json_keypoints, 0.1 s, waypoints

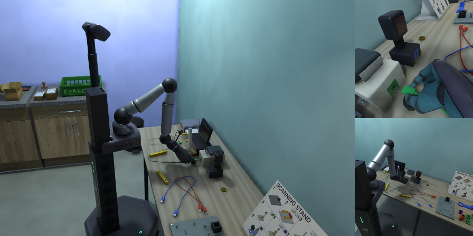R 443 -254 40, 72 -7 -69, -9 -100 0, 4, tips 17 34 124, 16 60 126, 6 45 62, -10 44 55, -22 42 50. Base. Camera -429 -1578 1096, 44 79 -43, 88 -48 2
{"arm": {"points": [356.9, -245.7, 123.4, 444.2, -241.7, 40.3, 442.0, -265.5, 40.2], "thumb": [17.0, 33.7, 123.9], "index": [16.0, 60.3, 125.5], "middle": [6.2, 45.0, 61.8], "ring": [-10.0, 43.7, 55.0], "little": [-22.1, 41.8, 50.2]}, "base": [0.0, 0.0, 0.000]}

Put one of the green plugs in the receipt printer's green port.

{"arm": {"points": [368.3, -235.0, 119.3, 456.3, -241.4, 37.3, 453.7, -261.2, 38.5], "thumb": [18.6, 48.5, 118.9], "index": [18.5, 43.9, 119.5], "middle": [6.2, 45.0, 61.6], "ring": [-9.8, 43.7, 55.4], "little": [-21.8, 41.8, 50.1]}, "base": [0.3, 0.1, 0.000]}
